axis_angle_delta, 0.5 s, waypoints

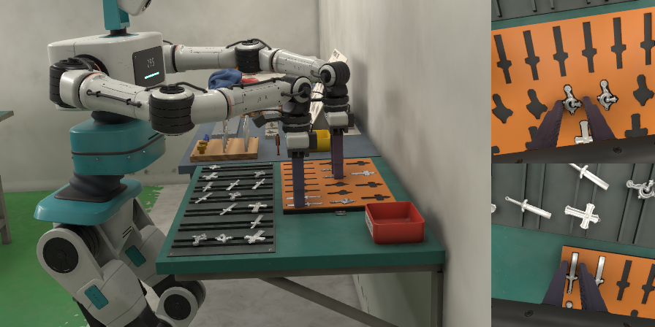R 541 -153 827, 0 0 -100, -19 98 0, 21. L 611 77 827, 0 0 -100, -19 98 0, 40. Base. Camera 751 -1515 1291, -23 94 -26, 97 22 -6

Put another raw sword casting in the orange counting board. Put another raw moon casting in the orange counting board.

right position: -0.9 -0.6 1.4; rotation: 0.10 -0.13 0.99 3.1; gripper: 5.6
left position: -1.1 -0.4 1.3; rotation: 0.01 0.01 1.00 2.5; gripper: 4.6
base: 0.0 0.0 0.0
